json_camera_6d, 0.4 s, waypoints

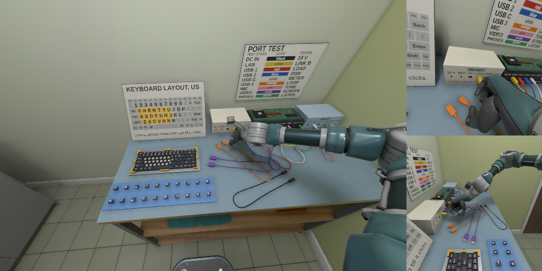R 142 20 694, -38 53 76, 36 -67 65, 14, tips 17 26 107, 18 67 108, 6 43 74, -10 40 66, -22 39 60. Base. Head -4 45. Camera 572, 0 -70 -71
{"arm": {"position": [0.142, 0.020, 0.694], "rotation": [-0.852, -0.521, -0.059, 0.362, -0.666, 0.652], "gripper": 0.014, "thumb": [0.017, 0.026, 0.107], "index": [0.018, 0.067, 0.108], "middle": [0.006, 0.043, 0.074], "ring": [-0.010, 0.040, 0.066], "little": [-0.022, 0.039, 0.060]}, "base": [0.000, 0.000, 0.000], "head": [-0.070, 0.786]}

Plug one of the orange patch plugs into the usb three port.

{"arm": {"position": [0.129, 0.053, 0.759], "rotation": [-0.840, -0.540, -0.045, 0.381, -0.648, 0.660], "gripper": 0.013, "thumb": [0.017, 0.027, 0.107], "index": [0.018, 0.066, 0.108], "middle": [0.006, 0.043, 0.074], "ring": [-0.010, 0.040, 0.066], "little": [-0.021, 0.040, 0.060]}, "base": [0.000, 0.000, 0.000], "head": [-0.070, 0.786]}
